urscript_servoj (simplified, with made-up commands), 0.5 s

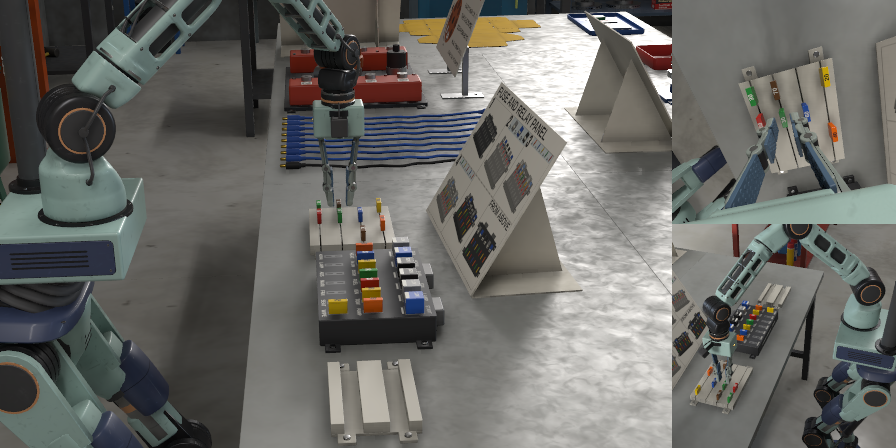R joints -22 44 25 92 -22 49 -35, 448 339 875, -1 0 -100, 100 1 -1, 23. Torso joints 351. Base. Camera 387 -1618 1558, 2 93 -36, 100 -4 -3
servoj([-0.3784, 0.7689, 0.4284, 1.6136, -0.3908, 0.8520, -0.6146])
rq_move(213)
set_torso([0.351])
set_base([0.000, 0.000, 0.0000])

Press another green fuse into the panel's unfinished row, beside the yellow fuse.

servoj([-0.3913, 0.8136, 0.4098, 1.6146, -0.4085, 0.8090, -0.6028])
rq_move(253)
